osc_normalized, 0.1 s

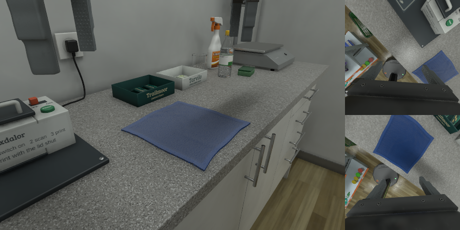R 327 -385 252, 0 0 -100, -5 -100 0, 92. L 608 -120 261, 0 0 -100, 0 -100 0, 110. Camera 507 130 299, -4 -90 -44, -100 5 0

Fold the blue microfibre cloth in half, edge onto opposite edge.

[0.010, -0.069, -0.133, 0.003, 0.001, -0.135, 0.06, 0.000, 0.000, 0.000, 0.000, 0.000, 0.000, -1.00]
